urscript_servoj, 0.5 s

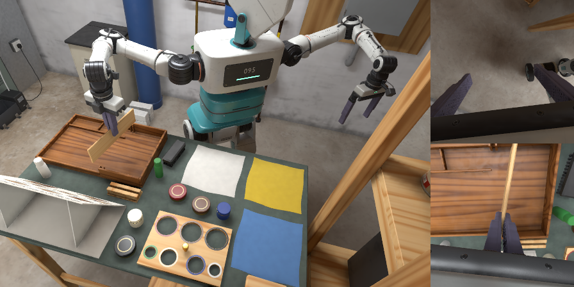R joints 84 138 -70 127 -77 100 -143, 123 -530 156, 0 0 -100, 72 70 0, 5. L joints 12 106 -7 113 106 -88 21, 341 452 152, 0 0 -100, 0 -100 0, 128. Torso joints 345. Base. Camera 930 -493 898, -62 30 -73, 37 93 7
servoj([1.4591, 2.4054, -1.2227, 2.2124, -1.3400, 1.7381, -2.4993]) # right
rq_move(245) # right
servoj([0.2008, 1.8446, -0.1210, 1.9799, 1.8506, -1.5420, 0.3628]) # left
rq_move(0) # left
set_torso([0.345])
set_base([0.000, 0.000, 0.0000])

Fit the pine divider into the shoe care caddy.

servoj([1.5159, 2.5340, -1.3971, 2.2749, -1.4445, 1.6499, -2.7646]) # right
rq_move(255) # right
set_base([0.000, 0.000, 0.0004])
